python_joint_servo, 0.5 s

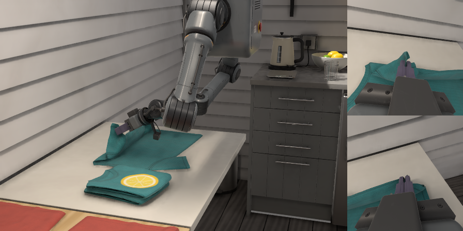R joints 8 34 -78 105 71 -42 23, 419 -167 64, 86 -11 -51, -13 -99 0, 5. L joints 4 37 -71 115 55 -39 20, 416 120 100, 86 -11 -50, -12 -99 0, 4. Torso joints 517. Base. Camera -336 1748 647, 30 -92 -26, -95 -31 -1
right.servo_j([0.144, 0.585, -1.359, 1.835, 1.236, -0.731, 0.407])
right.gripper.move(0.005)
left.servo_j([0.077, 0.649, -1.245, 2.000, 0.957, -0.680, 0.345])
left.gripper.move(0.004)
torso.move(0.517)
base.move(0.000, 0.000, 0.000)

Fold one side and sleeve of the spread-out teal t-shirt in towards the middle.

right.servo_j([0.168, 0.583, -1.337, 1.804, 1.186, -0.741, 0.440])
right.gripper.move(0.006)
left.servo_j([0.141, 0.620, -1.198, 1.937, 0.848, -0.718, 0.417])
left.gripper.move(0.000)
